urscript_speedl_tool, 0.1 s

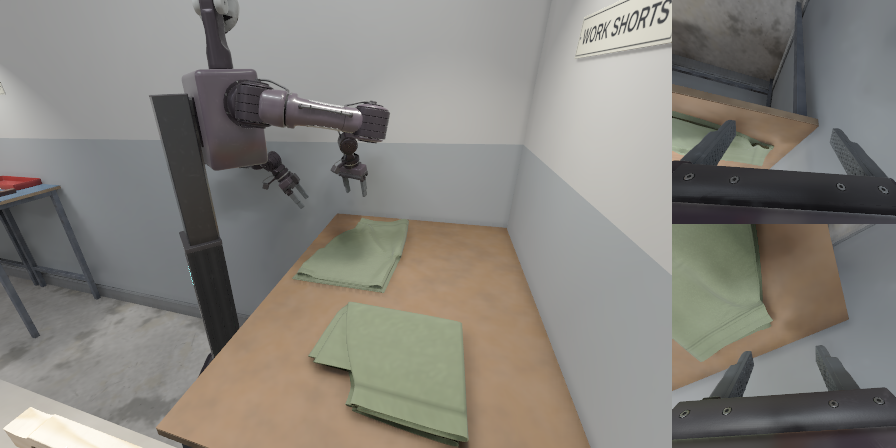R 65 396 1215, 15 96 23, -78 -3 63, 72. L -157 442 1260, 57 82 -4, 6 0 100, 110. Base. Camera 538, -2 40 91, 100 4 0

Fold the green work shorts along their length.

speedl(in_tool([0.009, -0.036, 0.015, 0.17, 0.14, -0.53]), a=5) # right
rq_move(89) # right
speedl(in_tool([0.000, 0.000, 0.000, 0.00, 0.00, 0.00]), a=5) # left
rq_move(0) # left
set_base([0.000, 0.000, 0.00])
